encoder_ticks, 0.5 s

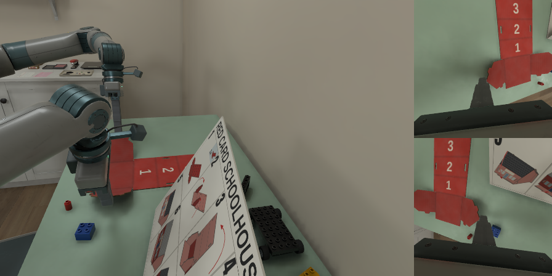R joints 128 87 -117 121 -71 85 -133, 431 -431 915, 6 30 -95, -20 -93 -30, 0. L joints 101 18 -92 107 -76 71 -105, 510 -73 914, -6 -29 -95, -20 -93 30, 0. Torso joints 576. Camera 425 -926 1317, 41 79 -46, 90 -43 5
3506,3040,715,3428,1243,3020,534,0,3191,2252,1003,3261,1184,2860,859,0,576

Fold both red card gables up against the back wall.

3485,3030,732,3435,1379,2870,519,0,3137,2240,1070,3255,1195,2730,856,0,576
